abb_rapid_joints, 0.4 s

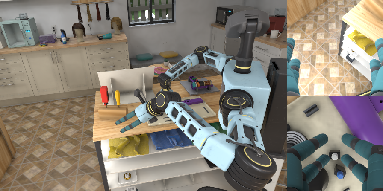R joints 95 54 -114 104 -105 87 55, 455 -322 66, -2 -37 -93, -100 3 0, 19, tips 19 -18 131, 19 17 131, -19 17 131, -19 -17 131. L joints 81 99 -63 139 -99 52 -60, 463 277 315, 75 -25 -61, -32 -95 0, 112, tips 19 66 131, 19 -66 131, -19 -66 131, -19 66 131. Torso joints 686. Base. Camera 150 930 793, 32 -83 -46, -94 -33 -6
T_ROB_R: MoveAbsJ [94.6,53.7,-114.0,104.1,-105.4,87.5,54.8], vmax, fine, tool0;
T_ROB_R: g_MoveTo 18.5;
T_ROB_R: Set_thumb [18.6,-17.7,131.1];
T_ROB_R: Set_index [18.6,17.0,130.7];
T_ROB_R: Set_middle [-18.6,17.5,130.9];
T_ROB_R: Set_ring [-18.6,-17.2,131.0];
T_ROB_L: MoveAbsJ [80.6,99.1,-63.4,139.4,-99.3,52.2,-60.3], vmax, fine, tool0;
T_ROB_L: g_MoveTo 111.7;
T_ROB_L: Set_thumb [18.6,66.0,131.1];
T_ROB_L: Set_index [18.6,-66.1,131.0];
T_ROB_L: Set_middle [-18.6,-66.1,131.0];
T_ROB_L: Set_ring [-18.6,66.1,131.0];
Set_torso [686.2];
Set_base [0.0,0.0,0.0];

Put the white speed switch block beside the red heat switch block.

T_ROB_R: MoveAbsJ [93.0,53.1,-114.6,103.3,-106.9,85.6,54.9], vmax, fine, tool0;
T_ROB_R: g_MoveTo 18.9;
T_ROB_R: Set_thumb [18.6,-17.9,131.2];
T_ROB_R: Set_index [18.6,17.2,130.7];
T_ROB_R: Set_middle [-18.6,17.8,131.0];
T_ROB_R: Set_ring [-18.6,-17.6,131.1];
T_ROB_L: Set_thumb [18.6,66.1,131.0];
T_ROB_L: Set_ring [-18.6,66.2,131.0];
